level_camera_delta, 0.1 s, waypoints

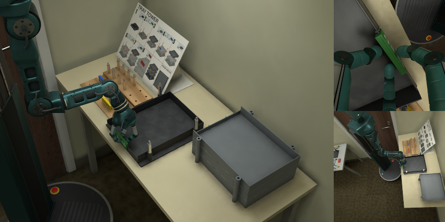R -180 1319 1243, -9 100 -3, -90 -6 43, 28, tips 0 -22 153, 19 11 152, -19 11 153. Base. Camera 1363, 0 68 73, 100 0 0

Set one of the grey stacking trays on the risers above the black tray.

R509451494504515497502t500500500i501500500m499500500 B500500500
